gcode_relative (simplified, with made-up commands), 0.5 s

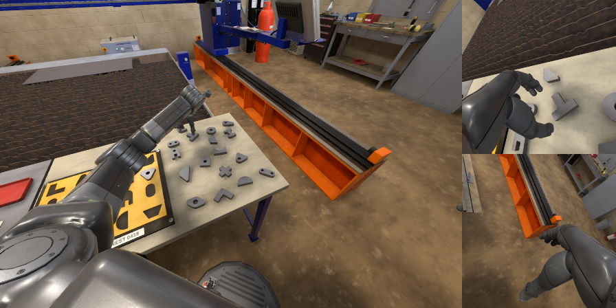R 333 -400 1062, 0 0 -100, 100 0 0, 96, tips 15 -12 123, 21 106 124, 4 106 125, -13 107 122, -28 104 102. L 571 439 926, -2 -1 -100, -23 -97 1, 63, tips 15 -8 124, 24 -86 125, 7 -85 125, -10 -40 66, -21 -39 60. Base. Head 20 45. Camera 85 27 1390, 64 24 -73, 34 -94 -1

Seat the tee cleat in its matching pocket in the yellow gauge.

T1 G91 G1 X0.4 Y-0.3 Z-0.2
T2 G91 G1 X19.8 Y-2.5 Z-21.3 A0.0 B-0.3 C4.6 S62.8
